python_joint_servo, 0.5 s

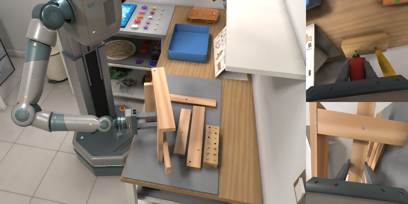R joints 18 43 -47 105 -2 6 -46, 620 -102 931, 66 75 0, 0 0 -100, 50. L joints 121 105 -133 61 -77 42 156, 366 960 919, 51 23 -83, -42 91 0, 42. Torso joints 772. Base. Camera 1126 -690 1818, -49 51 -71, 73 69 -1
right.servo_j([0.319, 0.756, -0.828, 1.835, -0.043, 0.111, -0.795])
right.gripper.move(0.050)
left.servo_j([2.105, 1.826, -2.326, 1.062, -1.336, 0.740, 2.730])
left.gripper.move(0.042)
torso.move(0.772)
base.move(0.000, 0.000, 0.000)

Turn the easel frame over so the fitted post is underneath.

right.servo_j([0.320, 0.755, -0.830, 1.835, -0.043, 0.109, -0.794])
right.gripper.move(0.040)
left.servo_j([2.091, 1.833, -2.300, 1.073, -1.350, 0.750, 2.738])
left.gripper.move(0.066)
